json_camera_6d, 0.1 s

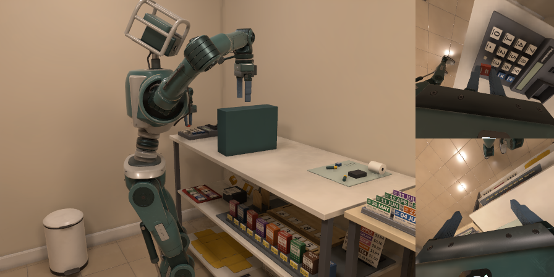R 132 -155 1281, 2 97 24, -15 -24 96, 110. L -128 -97 2289, 1 97 24, 79 -16 59, 21. Base. Camera 562, -2 -97 -24
{"right": {"position": [0.132, -0.155, 1.281], "rotation": [-0.989, 0.053, -0.137, -0.146, -0.239, 0.960], "gripper": 0.110}, "left": {"position": [-0.128, -0.097, 2.289], "rotation": [-0.610, -0.184, 0.770, 0.792, -0.158, 0.590], "gripper": 0.021}, "base": [0.000, 0.000, 0.000]}

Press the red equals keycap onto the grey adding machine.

{"right": {"position": [0.132, -0.155, 1.280], "rotation": [-0.989, 0.053, -0.137, -0.146, -0.239, 0.960], "gripper": 0.110}, "left": {"position": [-0.133, -0.073, 2.300], "rotation": [-0.502, -0.205, 0.840, 0.864, -0.137, 0.484], "gripper": 0.012}, "base": [0.000, 0.000, 0.000]}
